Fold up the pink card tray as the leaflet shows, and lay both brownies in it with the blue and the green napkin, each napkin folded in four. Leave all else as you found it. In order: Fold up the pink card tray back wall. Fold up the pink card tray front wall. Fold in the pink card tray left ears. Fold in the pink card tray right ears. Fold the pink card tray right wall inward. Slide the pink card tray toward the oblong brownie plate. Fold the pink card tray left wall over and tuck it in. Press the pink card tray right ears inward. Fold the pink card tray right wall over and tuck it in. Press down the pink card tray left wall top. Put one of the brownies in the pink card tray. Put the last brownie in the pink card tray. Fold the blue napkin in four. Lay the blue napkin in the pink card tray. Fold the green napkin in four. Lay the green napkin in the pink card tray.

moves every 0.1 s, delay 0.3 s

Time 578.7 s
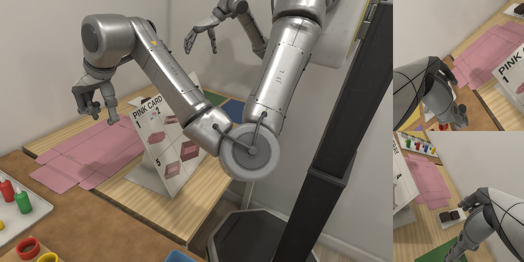C533 R513580535500600500401500485104t509490633i525612635m507613635r489613631e602587549 L449588391514598490579483442030t514482622i516418624m507453580r489457572e530573346

Lt500497500i501504499m500500499r500500499
L501499501t500501500i500500499m500499500r501500500
R503499501 L502498501i500500499m500499500
L503498501t500500499i499498500m500500501
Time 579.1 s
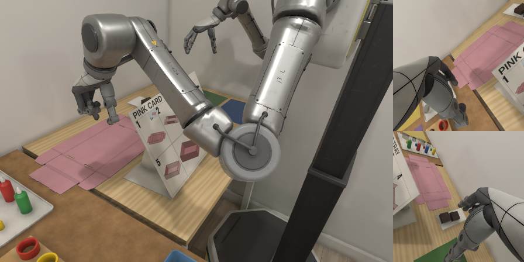C533 R513580534500600500401500485104t509490633i525612635m507613635r489613631e602587550 L449587391514599490580483442026t515479623i517420624m507453580r489457572e530573346

Lt500498500
Lr499500500
Lt500499500m500500499
hold
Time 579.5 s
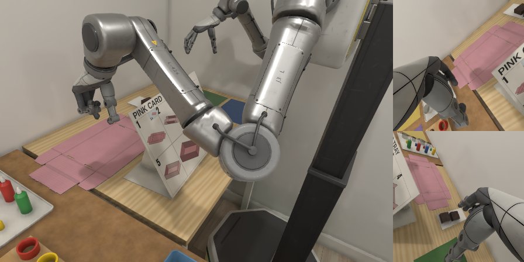C533 R513580535500600500401500485104t509490633i525612635m507613635r489613631e603587550 L449587391514599490580483442027t515480622i517421623m507453581r490457571e530573346

B505504502
B515512505
B527521508
B537528511
B544533513
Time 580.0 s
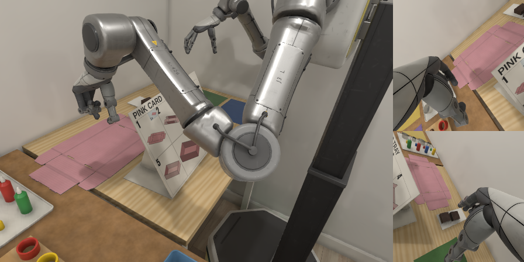C533 R513580534499600500401499485104t509490633i525612635m507613635r489613631e602587550 L449587391514599490580483442025t515478622i517420623m507453580r489457571e530573346

B548537515
B549538515
B546535514
B540531512
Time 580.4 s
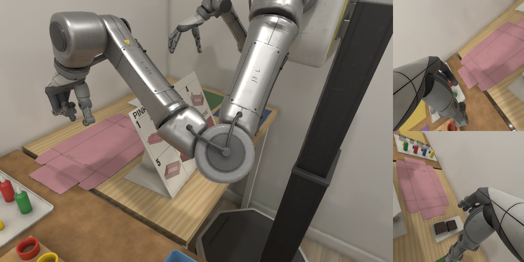C533 R492580531499600500402499482104t509490633i525612635m507613635r489613631e581587549 L433587386514599490581483444025t515478622i517420623m507453580r489457571e515573343

B532524510
B522516507
B510507503
hold
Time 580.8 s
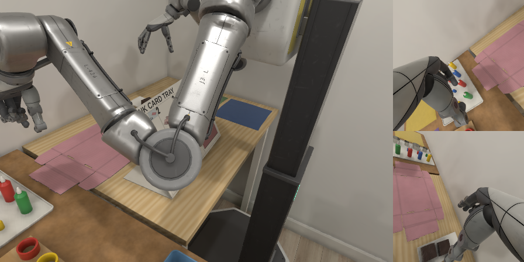C533 R464580525500600500402500478104t509490633i525612635m507613635r489613631e552587547 L410588377515598491584483448025t515478622i517420623m507453580r489457571e495573338

hold
R503499500
hold
hold
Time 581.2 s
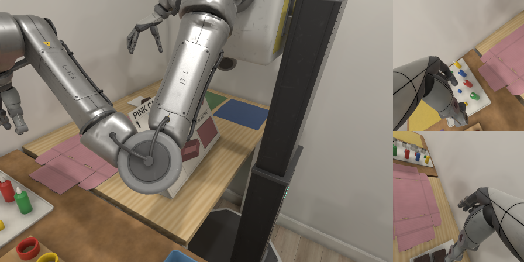C533 R456580523500600500403500477104t509490633i525612635m507613635r489613631e544587546 L404588375515598491584483449025t515478622i517420623m507453580r489457571e489573337

hold
hold
hold
hold
